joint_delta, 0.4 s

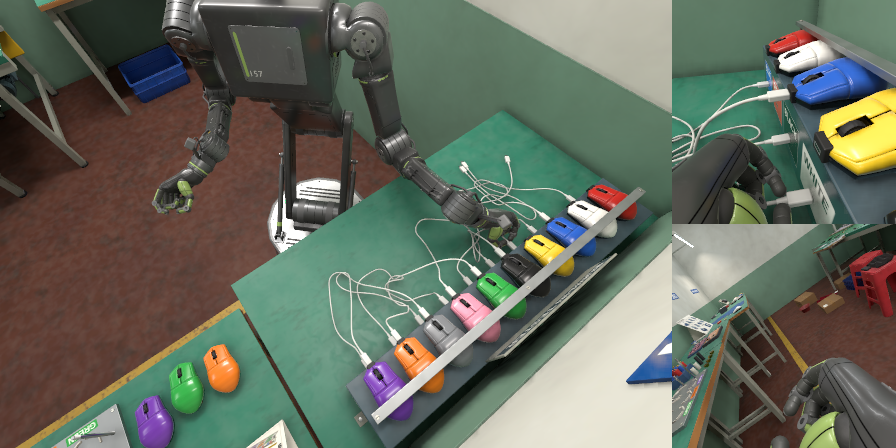R joints -24 12 -14 128 -55 -55 140, 406 -261 106, 92 16 -35, 17 -99 -1, 10, tips 17 29 107, 18 65 108, 6 43 74, -10 40 66, -22 39 59. L joints 8 15 36 92 -37 -83 111, 329 646 32, 38 45 -81, 75 -66 -2, 0, tips 15 -38 106, 18 -60 108, 6 -44 64, -10 -41 57, -22 -41 52. Torso joints 455. Base. Camera 771 296 855, -47 -13 -87, -17 98 -5

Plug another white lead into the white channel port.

R500500500500500500500501t500499499i500500500m500500500r500500500l500500500 L492500502510510505487500t504485491i504516489m500499499r499498499l500500500 B500500500
